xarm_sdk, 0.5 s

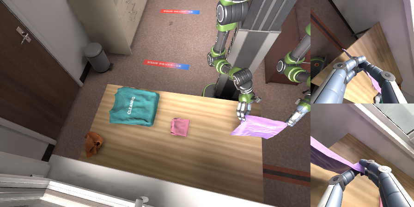R 497 -54 1041, 85 0 -53, 35 -76 54, 0, tips 0 -5 145, 12 1 147, -12 3 147. L 497 169 1071, 49 -20 -85, 62 -61 50, 0, tips 0 4 145, 12 -1 146, -12 -2 147. Base. Camera 943 -348 2022, -41 -20 -89, -22 97 -11
right.set_servo_cartesian([497.4, -54.0, 1040.8, 134.5, -40.3, 57.7])
right.set_gripper_position(0)
right.move_thumb(0.0, -5.4, 145.4)
right.move_index(11.5, 1.2, 146.9)
right.move_middle(-11.5, 2.9, 147.1)
left.set_servo_cartesian([497.0, 168.7, 1071.0, 149.6, -10.1, 51.1])
left.set_gripper_position(0)
left.move_thumb(0.0, 4.3, 145.5)
left.move_index(11.5, -0.5, 146.4)
left.move_middle(-11.5, -1.9, 147.3)
base.move(0.0, 0.0, 0.0)

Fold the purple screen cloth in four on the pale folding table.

right.set_servo_cartesian([478.0, -53.8, 1015.2, 135.1, -40.0, 57.3])
right.set_gripper_position(2)
right.move_thumb(0.0, 6.5, 139.6)
right.move_index(11.5, -8.0, 142.2)
right.move_middle(-11.5, -7.4, 142.1)
left.set_servo_cartesian([476.8, 169.0, 1045.3, 149.7, -10.0, 51.1])
left.set_gripper_position(2)
left.move_thumb(0.0, -7.6, 139.5)
left.move_index(11.5, 7.9, 142.3)
left.move_middle(-11.5, 8.2, 142.3)
base.move(-0.1, 0.2, 0.0)
